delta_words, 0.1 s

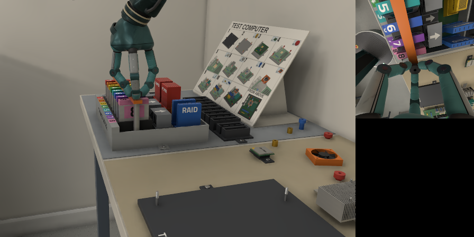R -87 197 777, 8 100 -5, 91 -9 -39, 18, tips 0 -16 151, 15 8 151, -16 9 151. Base. Camera 331, 1 32 95, 100 -3 0

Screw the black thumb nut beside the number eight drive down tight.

R right 2 up 1 near 1 tipaway 1 cw 30 close 15t500523487i471484479m530483478 B500500500
